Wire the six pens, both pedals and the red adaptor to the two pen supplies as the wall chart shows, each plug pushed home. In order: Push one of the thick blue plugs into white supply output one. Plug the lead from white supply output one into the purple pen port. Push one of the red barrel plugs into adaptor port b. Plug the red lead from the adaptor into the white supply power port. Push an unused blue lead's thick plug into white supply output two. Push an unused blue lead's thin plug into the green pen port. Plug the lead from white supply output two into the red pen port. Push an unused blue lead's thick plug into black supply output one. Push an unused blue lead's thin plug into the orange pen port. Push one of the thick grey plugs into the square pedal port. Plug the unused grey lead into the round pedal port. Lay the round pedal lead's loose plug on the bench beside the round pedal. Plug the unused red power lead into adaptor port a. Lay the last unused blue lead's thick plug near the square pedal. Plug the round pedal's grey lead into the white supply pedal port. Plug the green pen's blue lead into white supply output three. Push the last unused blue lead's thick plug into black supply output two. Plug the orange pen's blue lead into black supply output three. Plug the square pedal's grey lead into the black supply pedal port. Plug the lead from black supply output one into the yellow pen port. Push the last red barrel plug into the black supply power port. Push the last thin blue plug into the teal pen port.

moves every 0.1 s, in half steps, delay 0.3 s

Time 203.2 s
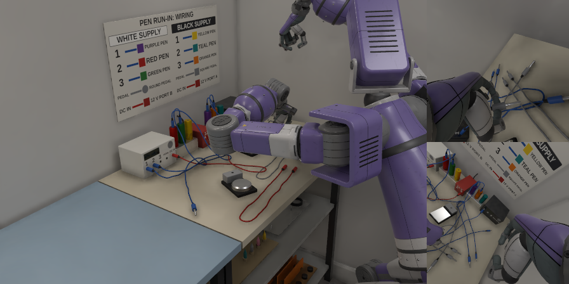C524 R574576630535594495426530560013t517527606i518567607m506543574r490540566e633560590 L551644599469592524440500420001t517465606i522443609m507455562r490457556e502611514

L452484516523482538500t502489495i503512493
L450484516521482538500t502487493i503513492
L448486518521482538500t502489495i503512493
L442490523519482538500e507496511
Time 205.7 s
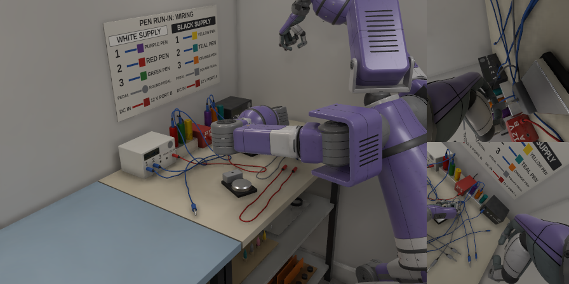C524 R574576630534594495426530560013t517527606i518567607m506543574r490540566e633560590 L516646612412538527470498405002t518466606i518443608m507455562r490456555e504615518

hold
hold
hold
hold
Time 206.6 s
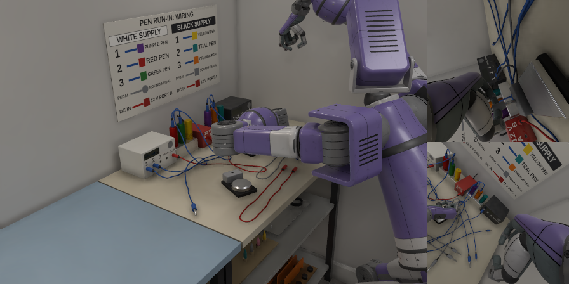C524 R574576630535594495426530560013t517527606i518567607m506543574r490540566e633560590 L516647612412538527470498405002t518466606i518443608m507455562r490456555e505616518

L500512500
L500514500t501488494i502513492m500500501r500501501
L500514500t502486493i503515491
L498514500t502484491i502517489
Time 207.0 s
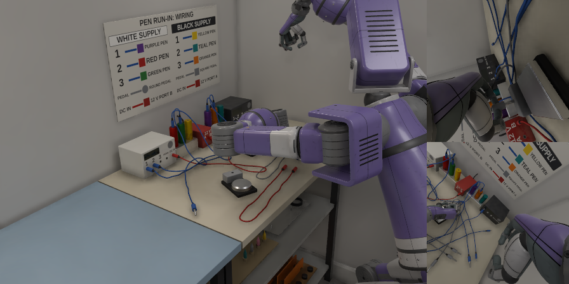C524 R574576630534594495426530560013t517527606i518567607m506543574r490540566e633560590 L516648612412538527470498405002t517466606i518443608m507455562r490456555e505617518

L500516498t502481490i500518488
L500518498t503480488i503520486
L498520500t504479487i504521485
L498522500
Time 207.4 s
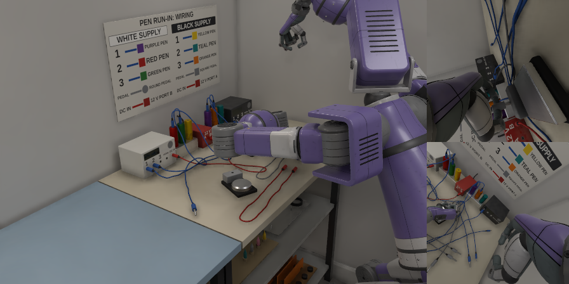C524 R574576629534594496426530560013t517527606i518567607m506543574r490540566e633560590 L516650612412538528470499405001t517465605i519443608m507455563r490457556e505618518

L500524498
L500528500
L498528500e502504502
L500524500
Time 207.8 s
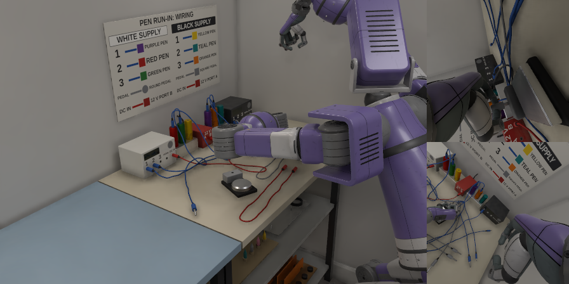C524 R574576629534594496426530560013t517527606i518567607m506543574r490540566e633560590 L516651612412538528470499405001t516465605i519444608m507455563r490457556e505619518

L500524500
L500524500
hold
hold
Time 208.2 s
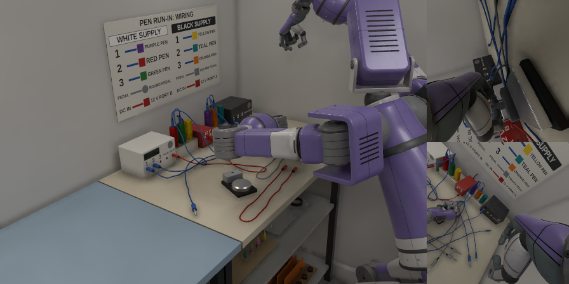C524 R574576629534594496426530560013t517527606i518567607m506543574r490540566e633560590 L516653612412538528470499405001t516465605i519444608m507455563r490457556e505619518

L500510500t505480489i505520487
L500500498t504490503i501510502m500501503r500501503
L500498500t501514516i497484515m500502507r500501505
Lt499527517i496471515m500501506r500502509
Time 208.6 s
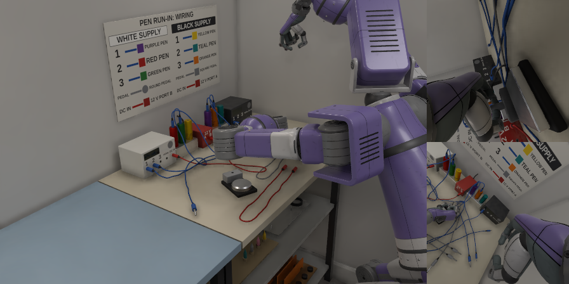C524 R574576629534594496426530560013t517527606i518567607m506543574r490540566e633560590 L516653612412538528470499405001t516465605i518443608m507455563r490457556e505619518

L496502500t498529512i497468510m500501507r500502507
L502500498t499520504i499479503m500500506
L512502497i501492501
L519502494t500503500i501498500r500500501
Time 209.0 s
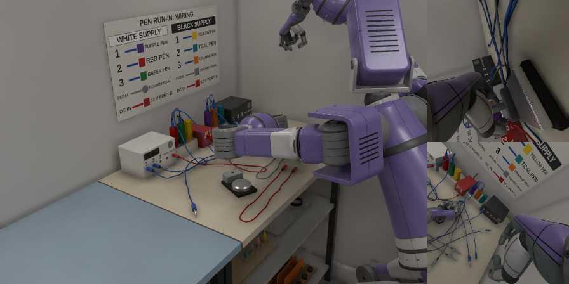C524 R574576630535594495426530560013t517527606i518567607m506543574r490540566e633560590 L516653612412539527470498405036t516488623i514417625m507456570r490459564e505619518

L529482491
L535450490e504474514
L539416489e504456518
L537406490e506448519
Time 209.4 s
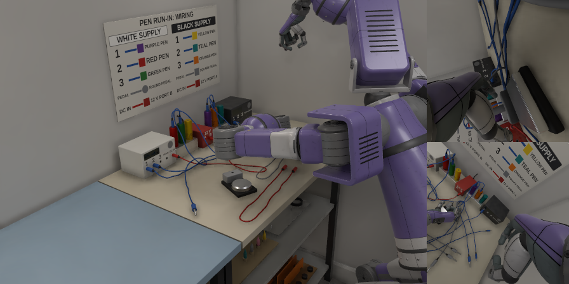C524 R574576630535594495426530560013t517527606i518567607m506543574r490540566e633560590 L520652610412539527470498405049t515497624i515410625m507456575r490460566e506619519

L525432493e506464513
hold
L500498500
hold
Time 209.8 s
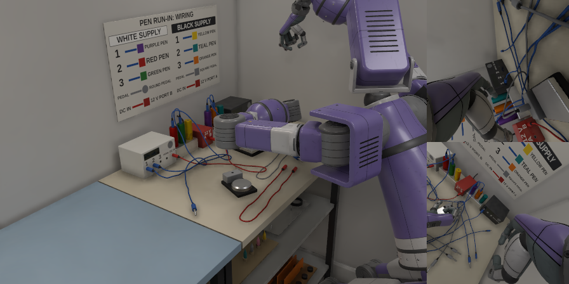C524 R574576630534594495426530560013t517527606i518567607m506543574r490540566e633560590 L527636608412538528469498405049t515497624i515410625m507456575r490460566e507610522

B499499500
B492495500
B480488500
B466479500
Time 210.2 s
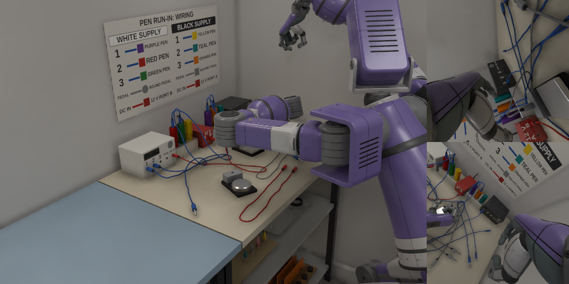C524 R574576630535594495426530560013t517527606i518567607m506543574r490540566e634560590 L527635608412539527470498405049t515497624i515410625m507456575r490460566e507610522

B457473500
B452470500
B455472500
B463477500
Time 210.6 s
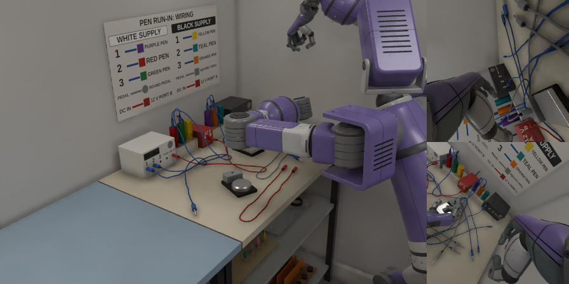C524 R586577624535594495426531560013t517527606i518567607m506543574r490540566e646560584 L540636602412539527470498405049t515497624i515410625m507456575r490460566e520610516

B475485500
hold
hold
hold
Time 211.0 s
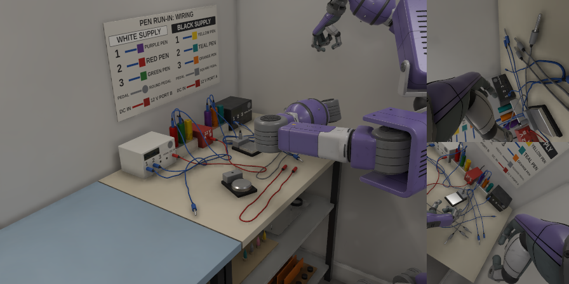C524 R605576615534594496426530560013t517527606i518567607m506543574r490540566e663560576 L558635594412538527470498405049t515497624i515410625m507456575r490460566e536610508

hold
hold
hold
hold
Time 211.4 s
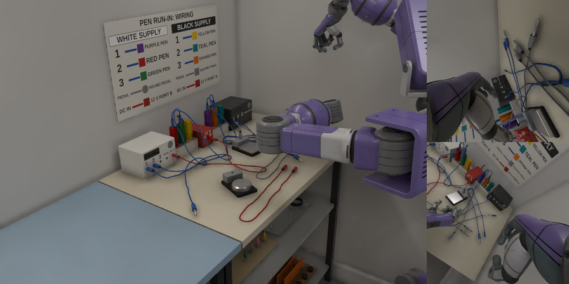C524 R603577616535594495426530560013t517527606i518567607m506543574r490540566e663560576 L556636594412539527470498405049t515497624i515410625m507456575r490460566e536610508

hold
hold
L507532477498502482500
L515562460494504462500
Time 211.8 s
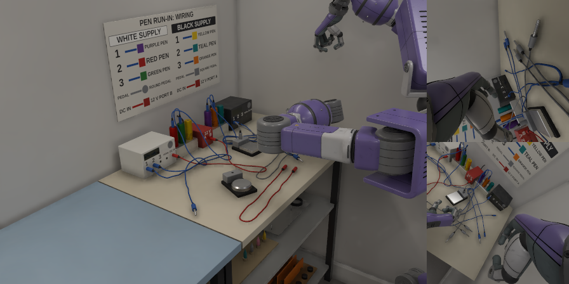C524 R604576615535594495426530560013t517527606i518567607m506543574r490540566e663560576 L557635594412538527470498405049t515497624i515410625m507456575r490460566e536610508

L521560475492502449500
L523536507493498444500
L523518525493494442500e504508504
L520512530492488445500
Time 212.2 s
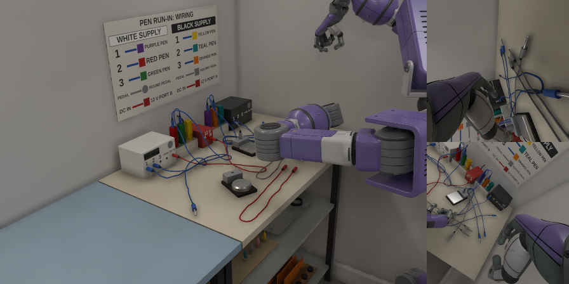C524 R603576615535594495426530560013t517527606i518567607m506543574r490540566e663560576 L560645589423558527468502405049t515497624i515410625m507456575r490460566e534616503

L513506529492482447500
L511506527492476447500
L509504523494470452500
L509504521497464454500
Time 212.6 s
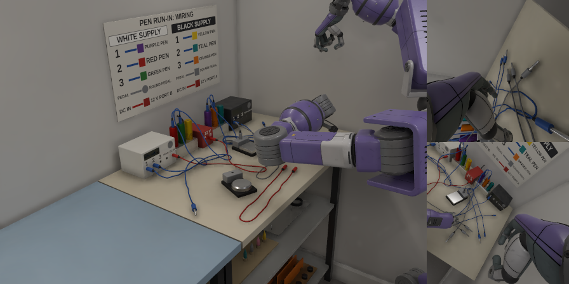C524 R604576615534594495426530560013t517527606i518567607m506543574r490540566e663560576 L565649594450585518478508403049t515497624i515410625m507456575r490460566e535618505

L506504519497462458500
L506504517500458462500
L506506517502456464500e516510518
L506506515504454467500
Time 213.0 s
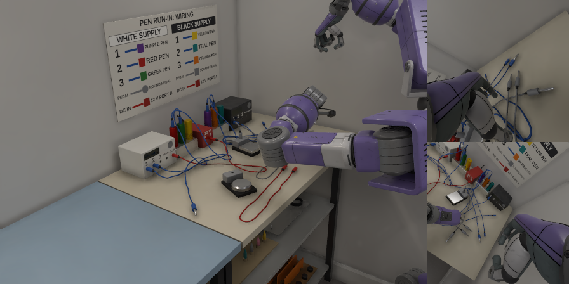C524 R604576615535594495426530560013t517527606i518567607m506543574r490540566e663560576 L568650598478597506505508400049t515497624i515410625m507456575r490460566e539621509

L506504515506452469500
L508506513507450471500
L508506513509450475500
L508508513511450477500
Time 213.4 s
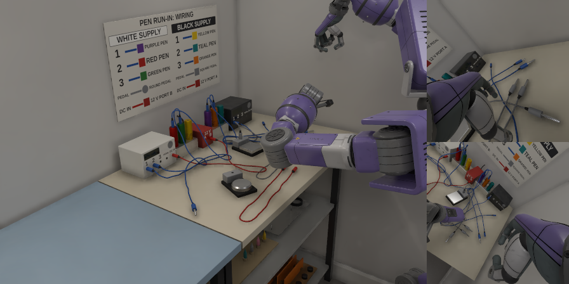C524 R604576615535594495426530560013t517527606i518567607m506543574r490540566e663560576 L570652602501600505539504408049t515497624i515410625m507456575r490460566e543624513

L510510515514450480500
L514512514512452482500e524516517
L516516520507470489500
L517522522
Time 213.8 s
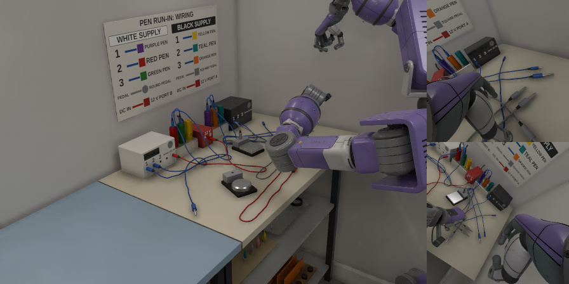C524 R604576615535594495426530560013t517527606i518567607m506543574r490540566e663560576 L572653605515598516570501428049t515497624i515410625m507456575r490460566e547629516

L512516515
L505508505
hold
hold
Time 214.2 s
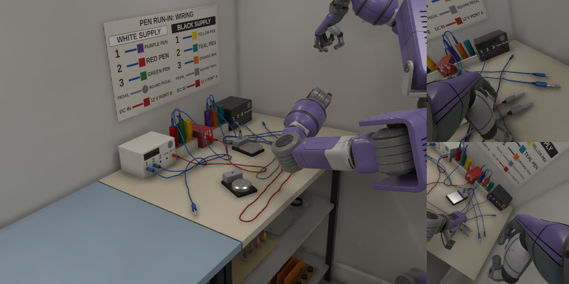C524 R604576615535594495426530560013t517527606i518567607m506543574r490540566e663560576 L575657609517596521579499438049t515497624i515410625m507456575r490460566e551630519

hold
L513496505489502495500
L525492509477502491500
L534490512471504489500
L532494512471504489500
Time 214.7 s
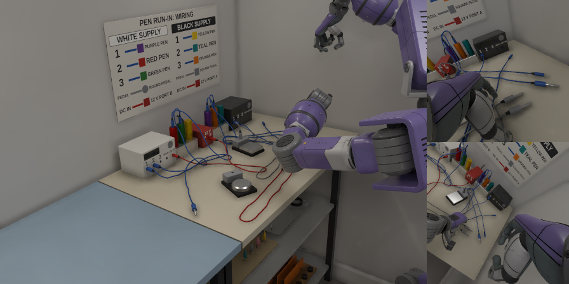C524 R604576615535594495426530560013t517527606i518567607m506543574r490540566e663560576 L576657609518596519578497438049t515497624i515410625m507456575r490460566e552630520

L525502509477504493500
L523512505485502496500
L512518503
L506520499
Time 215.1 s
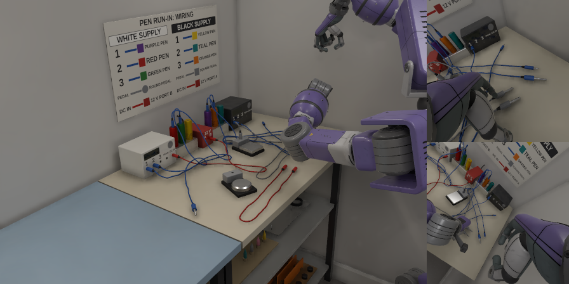C524 R604576615535594495426530560013t517527606i518567607m506543574r490540566e663560576 L583656611526597499576479438049t515497624i515410625m507456575r490460566e561624528

L509512493500500500500
L516504486
L522500483
L522500481
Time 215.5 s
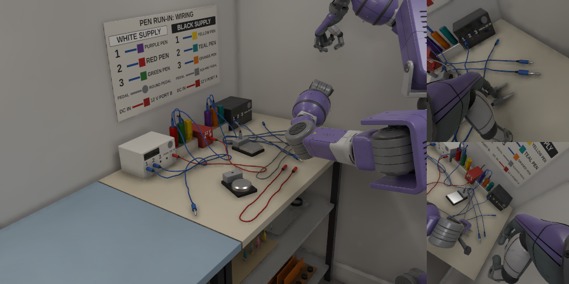C524 R604576615535594495426530560013t517527606i518567607m506543574r490540566e663560576 L585659611527596496576477439049t515497624i515409625m507456575r490460566e563625529

L522500481
L518500484e496500496
L505496495
L493488507
